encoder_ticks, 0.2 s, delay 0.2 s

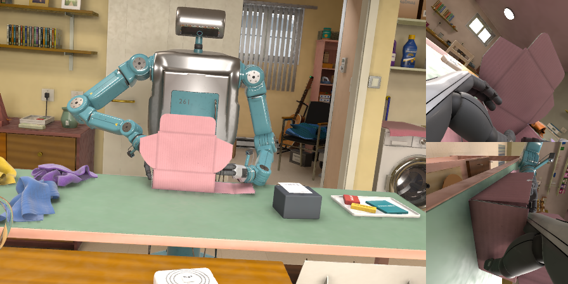R joints 27 52 -58 121 16 -30 -30, 449 -135 33, 76 -2 -65, 2 100 0, 32, tips 16 39 125, 21 88 126, 4 83 126. L joints 5 18 -15 87 129 -44 -31, 440 74 75, -2 -100 2, -98 1 -19, 48, tips 16 -17 121, 21 -79 125, 4 -80 125. Torso joints 305. Base. Camera 2008 -30 460, -98 6 -18, 5 100 8
2359,2639,1386,3424,2227,1706,1702,32,16,39,125,21,88,126,4,83,126,2102,2253,1872,3037,3514,1548,1693,48,16,-17,121,21,-79,125,4,-80,125,305,0,0,2048

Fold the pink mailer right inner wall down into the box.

2362,2637,1385,3422,2230,1704,1701,14,17,55,119,21,79,126,4,77,125,2099,2254,1870,3024,3511,1543,1691,59,3,-4,120,21,-79,126,1,-77,125,304,0,0,2048
